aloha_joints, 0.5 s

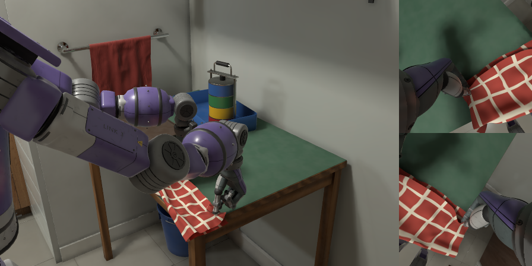R joints 61 9 -47 50 38 -84 27, 493 -96 806, -62 0 -79, 79 0 -62, 0, tips 8 45 123, 17 49 125, 6 45 64, -10 43 56. L joints 60 7 -37 46 29 -85 20, 502 112 805, -61 1 -79, -79 0 61, 0, tips 14 -38 125, 17 -51 126, 6 -45 63, -10 -43 56. Torso joints 508. Base. Camera -24 -825 1461, 49 76 -43, 83 -55 -2
[1.047, 0.116, -0.638, 0.811, 0.514, -1.485, 0.357, 0.00, 0.014, -0.038, 0.125, 0.017, -0.051, 0.126, 0.006, -0.045, 0.063, -0.010, -0.043, 0.056, 1.067, 0.163, -0.813, 0.875, 0.659, -1.473, 0.468, 0.00, 0.008, 0.045, 0.123, 0.017, 0.049, 0.125, 0.006, 0.045, 0.064, -0.010, 0.043, 0.056, 0.508, 0.000, 0.000, 0.000]

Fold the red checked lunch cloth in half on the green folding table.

[1.047, 0.116, -0.638, 0.811, 0.515, -1.485, 0.357, 0.08, 0.015, -0.032, 0.125, 0.015, -0.062, 0.125, 0.006, -0.045, 0.072, -0.010, -0.040, 0.066, 1.067, 0.163, -0.813, 0.875, 0.659, -1.473, 0.468, 0.09, 0.017, 0.030, 0.124, 0.015, 0.064, 0.125, 0.006, 0.043, 0.073, -0.010, 0.040, 0.066, 0.508, 0.000, 0.000, 0.000]
